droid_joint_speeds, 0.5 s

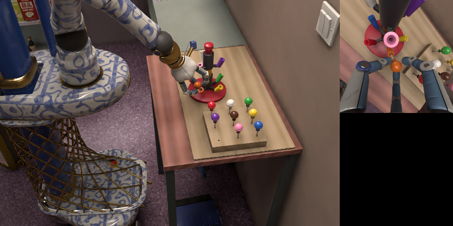R joints 74 31 56 132 -1 10 40, 479 -82 111, 46 24 -85, 43 -90 -2, 29, tips 0 -23 147, 20 11 147, -20 11 146. Torso joints 543. Base. Camera 390 -1074 916, -1 73 -69, 100 -2 -4

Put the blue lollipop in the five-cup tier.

[0.30, -0.10, 0.25, 0.01, 0.06, 0.16, -0.06, 0.73, 0.000, -0.003, 0.000, 0.003, 0.002, 0.000, -0.002, 0.002, 0.000, 0.000, 0.000, 0.000, 0.000]
